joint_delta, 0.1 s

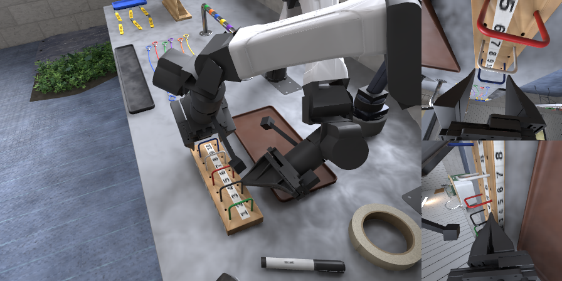R joints 69 35 104 8 144 -43, 360 47 882, 87 1 -49, -49 -9 -87, 0. L joints 44 39 69 50 67 -44, 395 -74 902, -2 -52 -85, 100 -4 0, 65. Camera 523 352 1340, -22 -68 -70, -92 39 -9

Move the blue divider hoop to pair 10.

R498508501484499493500 L500500518481501500500
